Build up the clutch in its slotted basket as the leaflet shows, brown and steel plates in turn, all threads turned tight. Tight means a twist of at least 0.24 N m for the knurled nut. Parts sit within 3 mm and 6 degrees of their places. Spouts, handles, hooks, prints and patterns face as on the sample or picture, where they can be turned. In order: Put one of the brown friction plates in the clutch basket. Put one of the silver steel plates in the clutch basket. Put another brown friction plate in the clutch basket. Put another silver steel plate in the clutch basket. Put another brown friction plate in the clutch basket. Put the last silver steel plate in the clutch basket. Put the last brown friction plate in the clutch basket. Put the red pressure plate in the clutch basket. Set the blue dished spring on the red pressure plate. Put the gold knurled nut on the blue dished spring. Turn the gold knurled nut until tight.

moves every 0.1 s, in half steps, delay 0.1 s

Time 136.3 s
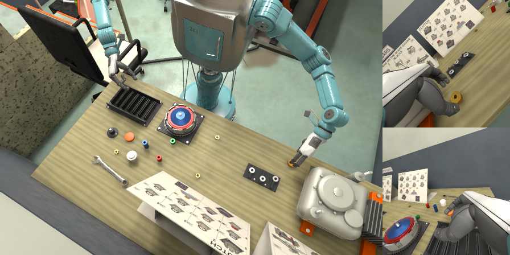C563 R428700407570562464454500411028t515517624i515576625m506543574e390659516 L611729331491599490556514582055t515488624i524418625m506418625e631684425

L506502498499500498500
hold
L500500500
hold
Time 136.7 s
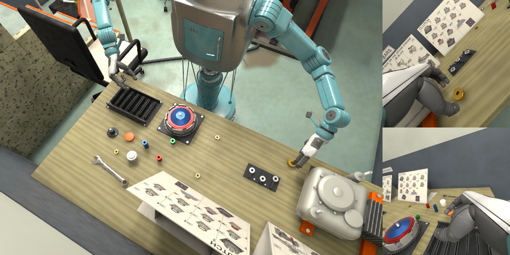C563 R428700407570562464454500411028t515517624i515576625m506543574e390659516 L613729330492599488557514581055t515488624i524418625m506418625e631684425

hold
hold
L495500497503500497500
L489502491509500495500
L483508483513500491500
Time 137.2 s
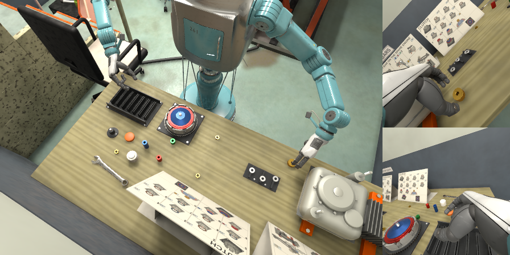C563 R428700407570562464454500411028t515517624i515576625m506543574e390659516 L612729330493599490557512582055t515488624i524418625m506418625e631683424

L482514482515500490500
L485522486512500492500
L491530492506500495500t500497500i500503500m500503500
L495534497503500497500i500502500m500502500
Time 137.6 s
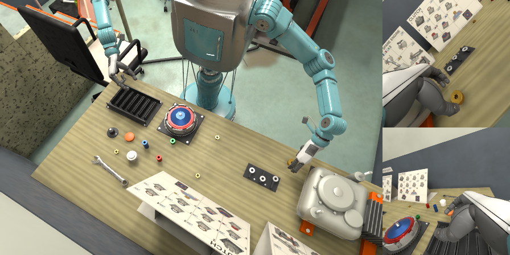C563 R428700407570562464454500411028t515517624i515576625m506543574e390659516 L609733327499600500557501582055t515488624i524418625m506419625e630680417

L497534500t500491500i500504500m500504499
L500528500t500499500i500501500m500501500
L500522500i500501500
L500516500
